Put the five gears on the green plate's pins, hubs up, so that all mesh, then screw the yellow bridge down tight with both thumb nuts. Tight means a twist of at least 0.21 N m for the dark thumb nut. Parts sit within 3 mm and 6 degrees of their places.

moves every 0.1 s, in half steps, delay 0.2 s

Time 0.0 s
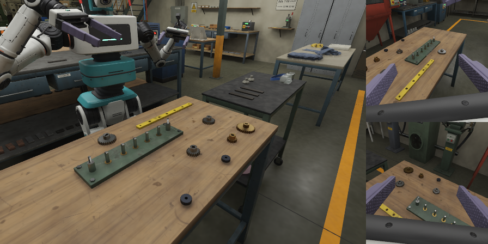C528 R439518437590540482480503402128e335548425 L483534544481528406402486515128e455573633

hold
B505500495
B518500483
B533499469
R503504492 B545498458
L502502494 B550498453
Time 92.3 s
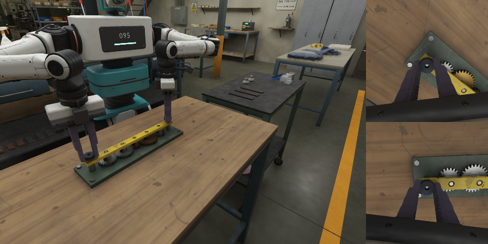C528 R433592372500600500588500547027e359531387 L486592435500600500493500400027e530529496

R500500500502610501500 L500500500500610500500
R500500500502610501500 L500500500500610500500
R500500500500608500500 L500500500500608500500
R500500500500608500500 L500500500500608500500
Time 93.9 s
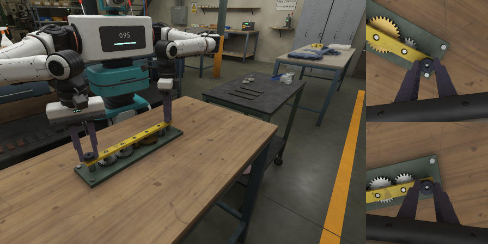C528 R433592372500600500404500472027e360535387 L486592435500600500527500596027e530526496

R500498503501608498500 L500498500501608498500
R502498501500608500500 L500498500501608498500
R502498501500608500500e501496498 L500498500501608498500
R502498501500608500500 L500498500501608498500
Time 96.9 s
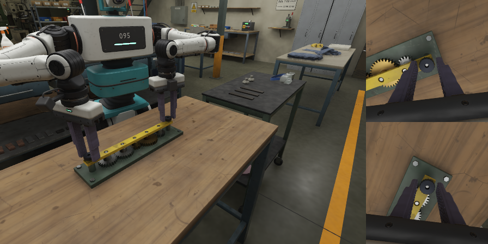C528 R433592372500600500401500517039e361535387 L486592435500600500566500575039e530526496

R500500500498392499500 L500500500500392500500
R500500500498392499500e498488499 L500500500500392500500
R500500500500392500500 L500500500500392500500
R500500500500392500500 L500500500498392499500
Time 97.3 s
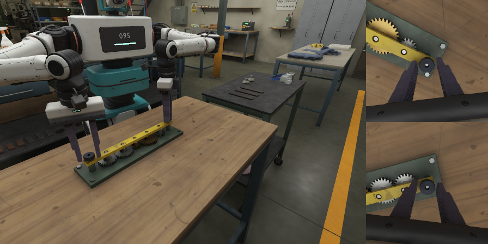C528 R433592372500600500422500438039e360534387 L486592435500600501489500599039e530526496

R499500502500392500500 L500500500498392499500e500498500
R500498500500392500500 L500500500499392502500
R500500500500392500500 L500500500499392502500
R500500500500392500500 L500502500500392500500
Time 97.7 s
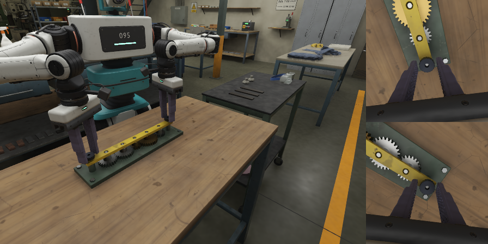C528 R433592372500600500494500400039e360533387 L486592435500600500419500558039e530527496

R500500500500392500500 L498500499500392500500
R500500500500392500500 L498500499498392499500
R500500500500392500500 L500500500498392499500
R500500500500392500500 L500500500500392500500
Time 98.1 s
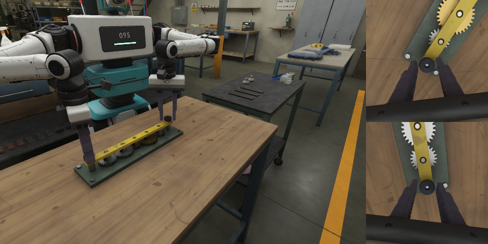C528 R433592372500600500570500429039e360532387 L486592435500600500402500478039e530528496

R500500500500392500500 L502500501500392500500
R500500500500392500500 L500500500500392500500
R500500500500392500500 L500500500500392500500e502496501
R500500500500392500500 L500500500500392500500
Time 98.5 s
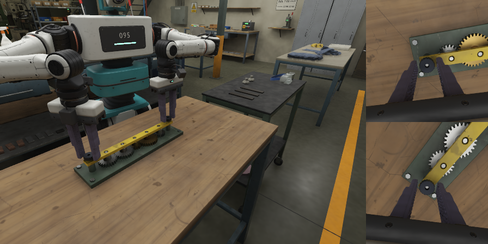C528 R433592372500600500600500504039e359532387 L486592435500600500451500413039e530529496

R500500500500392500500e501490498 L500498500500392500500
R500500500500416500500 L500500500500416500500
R500500500500462500500 L500500500500462500500
L500500500500492500500
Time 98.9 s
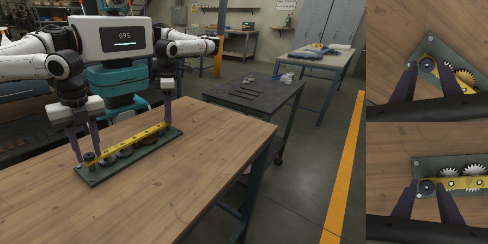C528 R433592372500600500569500572039e359531387 L486592435500600500524500403039e530529496

R500500500500500500500
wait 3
L500502500
hold
hold
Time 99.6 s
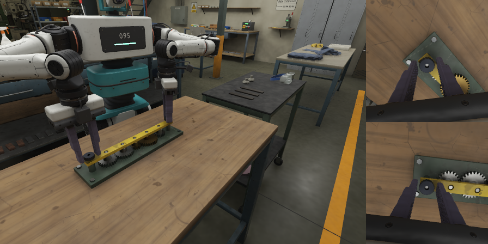C528 R433592372500600500567500574039e359531387 L486592435500600500528500404039e530529496

hold
R500500500500500500461 L500500500500500500461
hold
hold
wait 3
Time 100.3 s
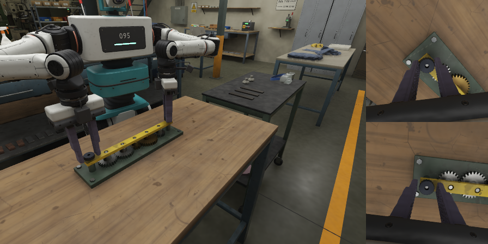C528 R433592372500600500567500574028e359531387 L486592435500600500528500404027e530529496

R500500500500524500500 L500500500500524500500
R500500500500568500500 L500500500500568500500
R500500500500598500500 L500500500500598500500
R500500500500608500500 L500500500500608500500
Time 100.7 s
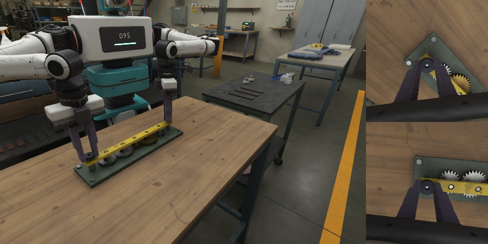C528 R433592372500600500583500556027e359531387 L486592435500600500503500400027e530529496

R500500500502608501500 L500500500500608500500
R500500500502608501500 L500500500500608500500
R500500500500608500500 L500500500501608498500
R500500500500608500500 L499500502501608498500
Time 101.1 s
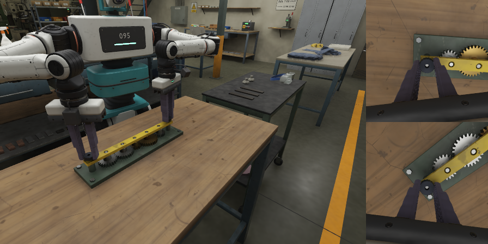C528 R433592372500600500599500487027e360532387 L486592435500600500436500423027e530528496

R500500500500608500500 L499500502501608498500
R500500500500608500500 L500500500501610498500
R500500500500608500500e500498500 L502500501501610498500
R500500500500608500500 L502500501501608498500
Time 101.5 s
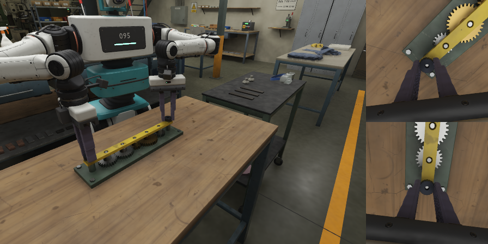C528 R433592372500600500556500417027e360533387 L486592435500600500400500496027e530527496

R499500502500608500500 L502500501501608498500
R499498502500608500500 L502500501501608498500
R499498502500608500500 L502500501501608498500
R499498502500608500500 L502498501501608498500
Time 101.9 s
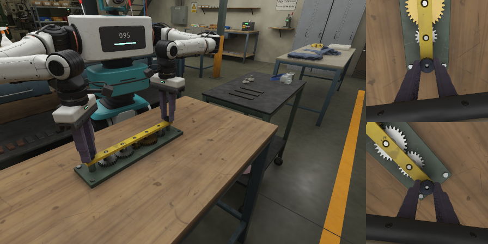C528 R433592372500600500477500403027e360534387 L486592435500600500430500572027e530526496

R499498502501610498500 L502498501501608498500
R499498502501610498500e500500500 L502498501501608498500
R499498502500608500500 L502498501501608498500
R500498503500608500500 L502498501501608498500
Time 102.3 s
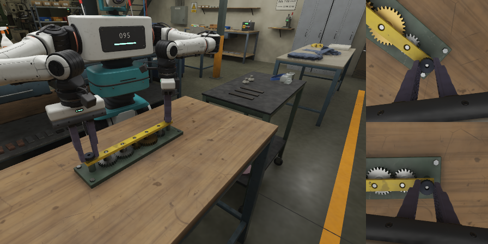C528 R433592372500600500412500453027e360534387 L486592435500600500507500600027e530526496

R500498503501608498500 L502498501500608500500
R500498503501608498500 L500498500500608500500
R500498503501608498500e500498500 L500498500500608500500
R500498503501608498500 L500498500500608500500
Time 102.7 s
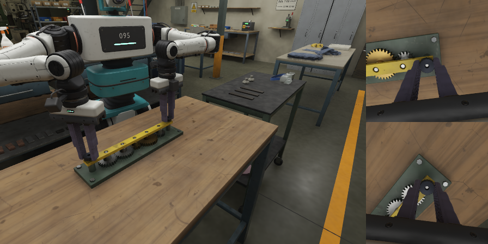C528 R433592372500600500406500534027e360535387 L486592435500600500578500562027e530525496

R502498501501608498500 L500498500500608500500
R502498501500608500500 L500498500500608500500
R502498501500582500500 L500498500500584500500
R502498501500538500500 L500498500500540500500
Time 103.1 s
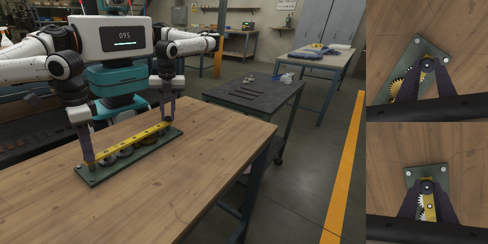C528 R433592372500600500462500592027e360536387 L486592435500600500599500484027e530525496

hold
hold
hold
hold
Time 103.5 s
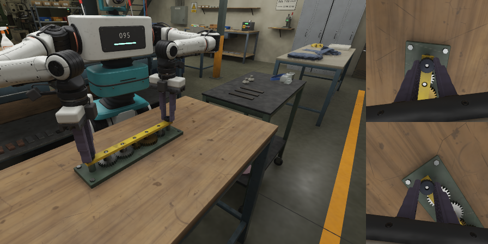C528 R433592372500600500488500599027e360536387 L486592435500600500590500457027e530525496

hold
L500496500
hold
hold
R502498501501500498512 L500496500500500500512
hold
R502498501500500500500
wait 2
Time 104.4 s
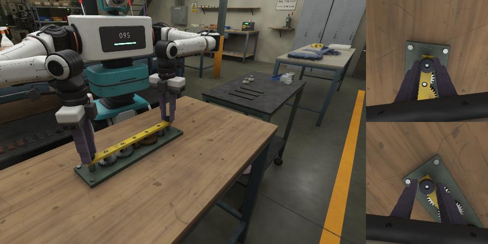C528 R433592372500600500488500599039e360536387 L486592435500600500590500457027e530525496

hold
R500500500500474500500 L499502502500476500500
R500500500500430500500 L499502502500430500500
R500500500500402500500 L500500500500400500500
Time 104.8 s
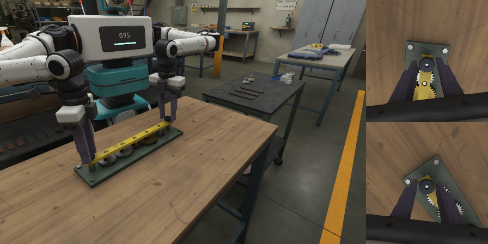C528 R433592372500600500480500598039e360536387 L486592435500600500593500464039e530525496

R498500499500394500500 L500500500500394500500
R498500499500392500500 L500500500500392500500
R500500500500392500500 L500500500500392500500
R500500500500392500500e498492499 L500500500500392500500
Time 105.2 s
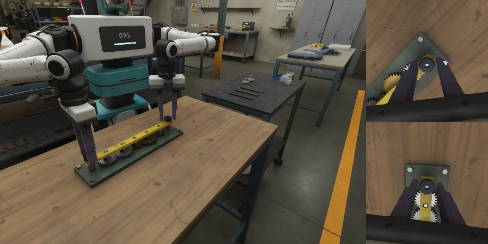C528 R433592372500600500416500555039e360536387 L486592435500600500591500542039e530525496

R500500500500392500500 L500500500500392500500
R500498500500392500500 L500500500500392500500
R500500500501392498500 L500500500500392500500
R500500500501392498500 L500500500500392500500
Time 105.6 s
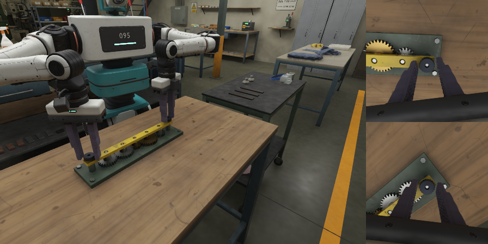C528 R433592372500600500403500475039e360534387 L486592435500600500530500595039e530526496

R500500500498392499500 L500500500498392499500e500498500
R500500500498392499500 L500500500498392499500
R500500500500392500500 L500500500500392500500
R500500500500392500500 L500500500500392500500
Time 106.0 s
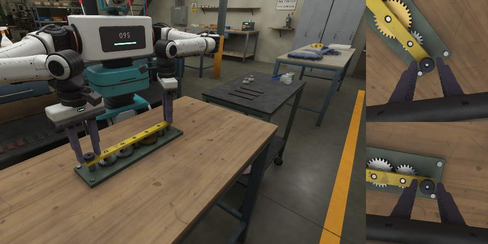C528 R433592372500600500454500411039e360534387 L486592435501600500449500586039e530526496

R500500500500392500500 L500500500500392500500
R500500500500392500500 L500500500499392502500
R500500500500392500500 L500500500498392499500
R500500500500392500500e498490499 L500500500498392499500
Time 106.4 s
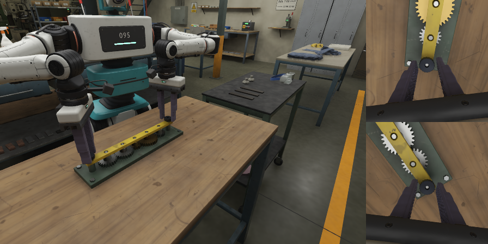C528 R433592372500600500535500406039e360533387 L486592435500600500402500520039e530527496

R500500500500392500500 L500500500500392500500
R500498500500392500500 L502500501500392500500e502494501
R500500500500392500500 L500500500500392500500
R500500500500392500500 L500500500500392500500
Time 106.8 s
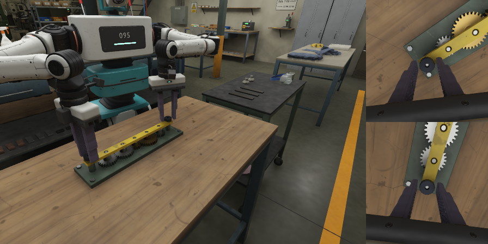C528 R433592372500600500593500463039e360532387 L486592435500600500420500441039e530527496

R500500500500392500500 L498500499500392500500
R500500500500392500500 L500500500500392500500
R500500500500392500500 L500500500500392500500
R500500500500416500500 L500500500500416500500
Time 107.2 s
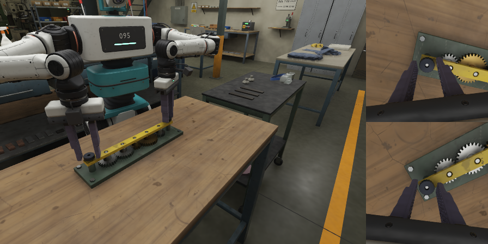C528 R433592372500600500590500545039e359532387 L486592435500600500490500400039e530528496

R500500500500460500500 L500500500500462500500
hold
L500500500501500498500
hold
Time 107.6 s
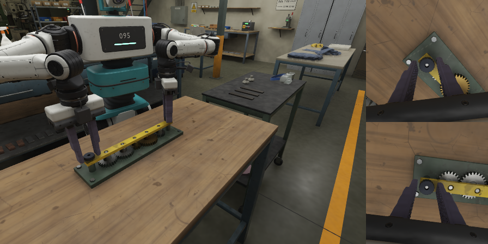C528 R433592372500600500566499575039e359532387 L486592435500600500528500404039e530528496

L500500500500500500500
R500500500500500500492 L500500500500500500492
hold
hold
hold
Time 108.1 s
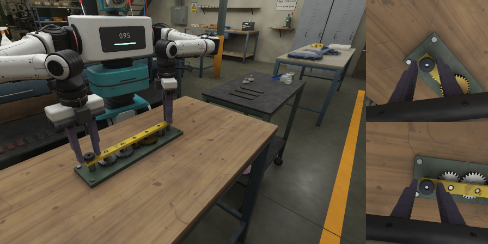C528 R433592372500600500566499575039e359532387 L486592435500600501528500404039e530528496

R500500500500500500492 L500500500500500500492
hold
R500500500500500500492
hold
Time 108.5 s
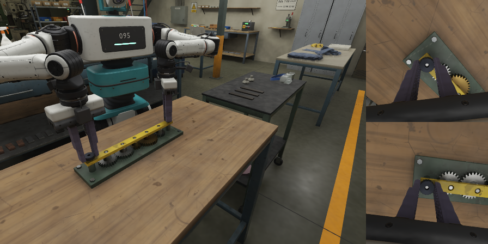C528 R433592372500600500566500575028e359532387 L486592435501600501528500404028e530528496

R502500501500524500500 L500500500500524500492
R502500501500566500500 L500500500500568500500
R500500500500592500500e500498500 L500500500500598500500
R500500500500598500500 L500500500500606500500
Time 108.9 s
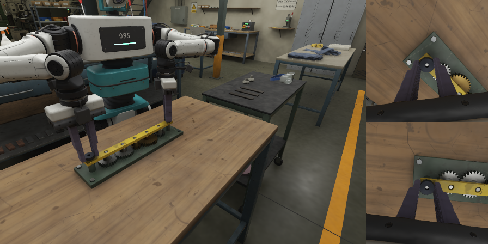C528 R433592372500600500577500564027e359532387 L486592435501600501513500401027e530528496

R500500500500600500500 L500500500500606500500
R500500500500600500500 L500500500502604501500
R500500500502600501500 L500500500502606501500
R500500500502600501500 L500500500500606500500
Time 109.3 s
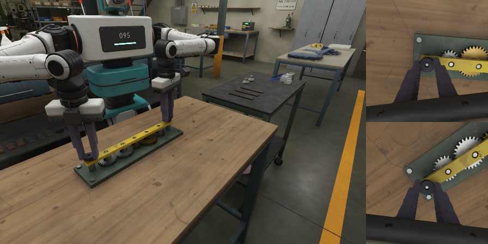C528 R433592372500600500600500494027e359532387 L486592435501600500437500422027e530527496

R500500500500600500500 L500500500500606500500
R500498500500602500500e500498500 L500500500500606500500
R500498500502602501500 L500498500502606501500
R500498500502600501500 L500498500502606501500
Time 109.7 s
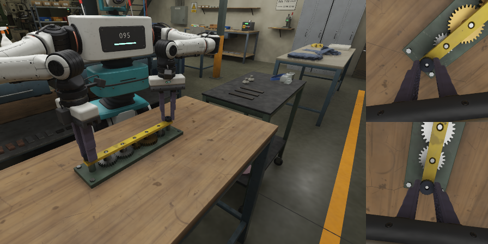C528 R433592372500600500567500426027e360533387 L486592435500600500400500492027e530526496

R500498500500600500500 L500498500500606500500
R499498502500600500500 L500498500500606500500
R499498502500600500500 L500498500500606500500
R499498502500600500500e501494498 L500498500500606500500
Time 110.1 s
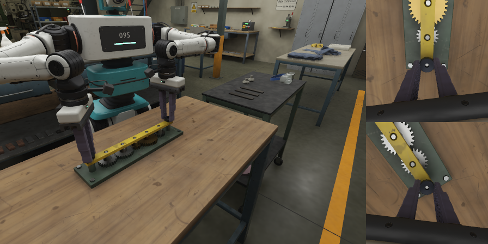C528 R433592372500600500495500400027e360534387 L486592435500600500426500568027e530526496

R499498502500600500500 L500498500500606500500
R499498502500600500500 L500498500500606500500
R499498502500578500500 L500498500501606498500
R499498502500536500500 L500498500501606498500
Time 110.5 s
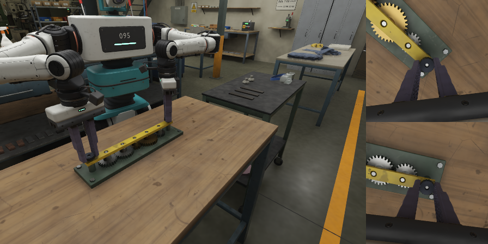C528 R433592372500600500427500432027e360533387 L486592435500600500499500600027e530526496

L499498502501580498500
L499498502500538500500
hold
hold
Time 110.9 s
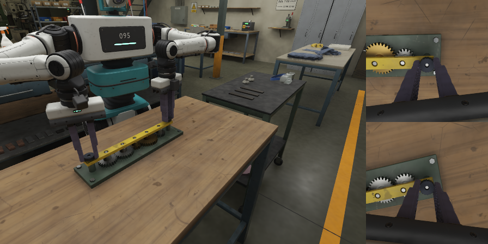C528 R433592372500600500412500453027e360534387 L486592435500600500561500580027e530525496

hold
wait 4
R500498503500544500500 L499498502501540498500
R500498503500582500500 L499498502501574498500
R500498503501560498500 L499498502502554501500
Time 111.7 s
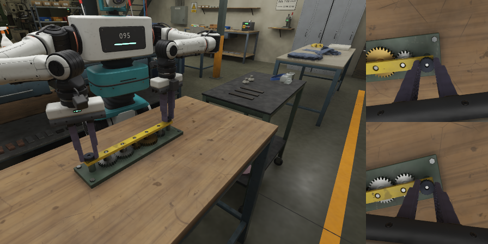C528 R433592372500600500406500465027e360534387 L486592435500600500571500570027e530525496

R500498503501522498500
hold
hold
R500498503500504500519 L499498502500502500519
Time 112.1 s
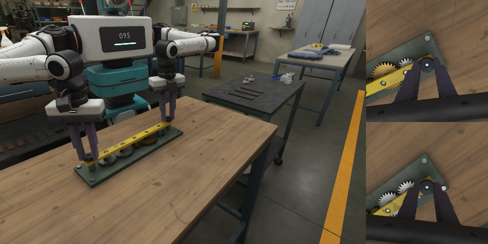C528 R433592372500600500401500489027e360534387 L486592435500600500585500553027e530525496

hold
hold
hold
R500498500
hold
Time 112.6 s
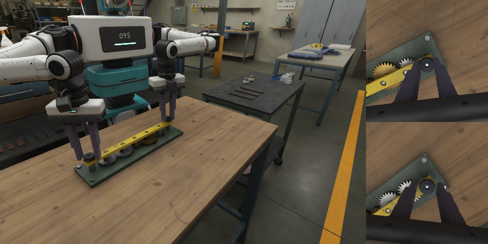C528 R433592372500600500400500490046e360534387 L486592435500600500585500552046e530525496

R501492498 L500492500
R500476500 L502478501
R500466497497500498500 L502468501496500499500
R498466493488500493500 L503466500488500496500
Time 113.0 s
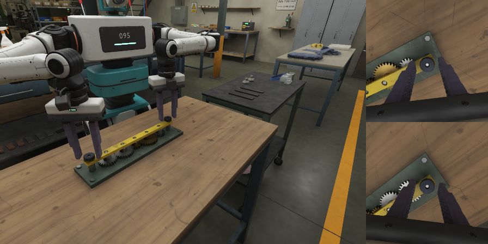C528 R433589372500600500400500491046e360533387 L486589435500600500585500552046e530524496

R496466489481500488500 L508464499479500494500
R495462484475500483500 L513462500474500495500
R491460478473500482500 L518460503468500496500
R488460476471500482500 L520460507468500496500
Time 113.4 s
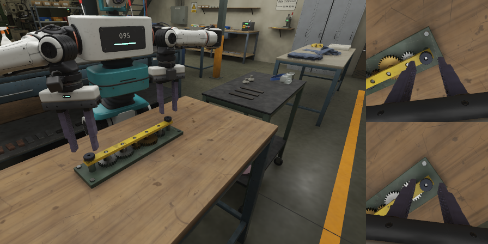C528 R432581370509599486401508490046e353531388 L488581435503599486586505551046e534520502

R486464476472500484500 L521464509471500495500
R484472478477500484500 L518472509474500495500
R487478480481500488500 L517478508478500496500
R489482484485500491500 L515484507485500496500
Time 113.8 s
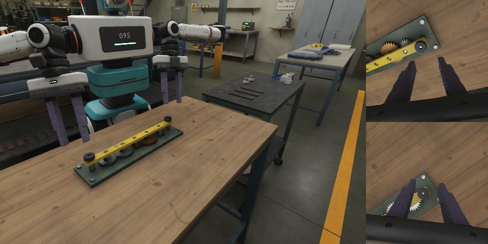C528 R429573364522592466403518488046e342528393 L492573437507592463586513549046e540519515

R493490490490500493500 L509490505491500498500
R496496495497500498500 L503496502
hold
hold
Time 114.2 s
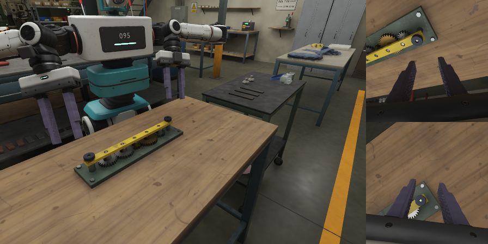C528 R428571362526587459404522486046e337527396 L494571438508589455586516548046e542519521

hold
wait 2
L501502498
hold
hold
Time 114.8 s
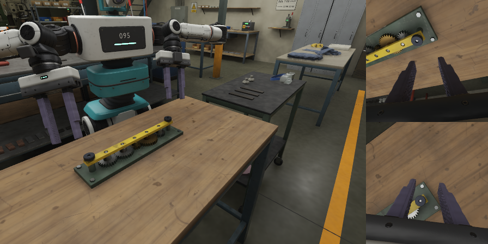C528 R428571362526587459403522486046e337527395 L494571438508589455586516548046e542519520

hold
hold
hold
hold
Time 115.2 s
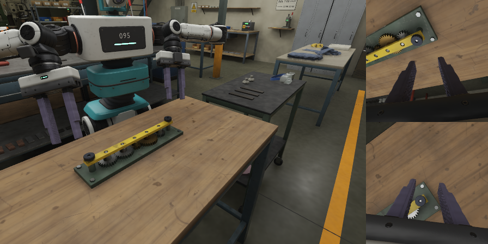C528 R428571362526587459403522486046e337527395 L494571438508589455586516548046e542519520

hold
hold
hold
hold
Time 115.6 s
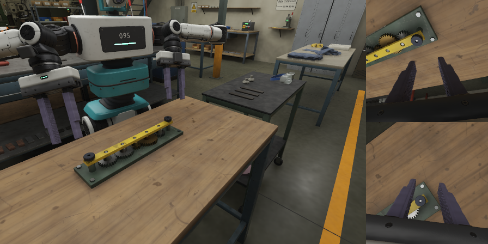C528 R428571362526587459403522486046e337527395 L494571438508589455586516548046e542519520

done
